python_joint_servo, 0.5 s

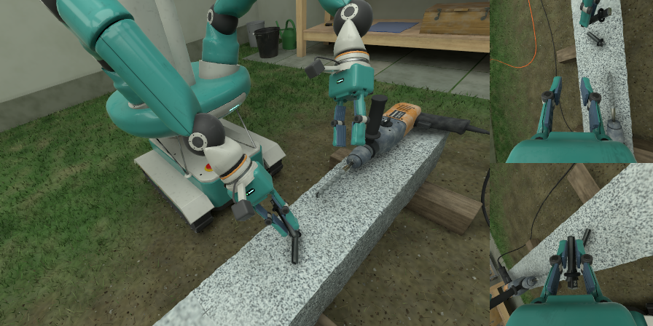R joints 7 57 91 121 1 84, 660 -170 372, 53 24 -81, -45 -73 -51, 13. L joints -7 56 77 25 25 57, 671 8 479, 36 -52 -77, -86 13 -50, 34. Torso joints 129. Camera 865 -382 762, -65 45 -61, 65 74 -15
right.servo_j([0.120, 0.994, 1.595, 2.103, 0.015, 1.459])
right.gripper.move(0.013)
left.servo_j([-0.127, 0.981, 1.347, 0.433, 0.441, 0.987])
left.gripper.move(0.034)
torso.move(0.129)

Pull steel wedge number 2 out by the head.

right.servo_j([0.143, 0.945, 1.709, 2.629, 0.143, 1.282])
right.gripper.move(0.000)
left.servo_j([-0.216, 1.023, 1.353, 0.432, 0.429, 0.985])
torso.move(0.128)
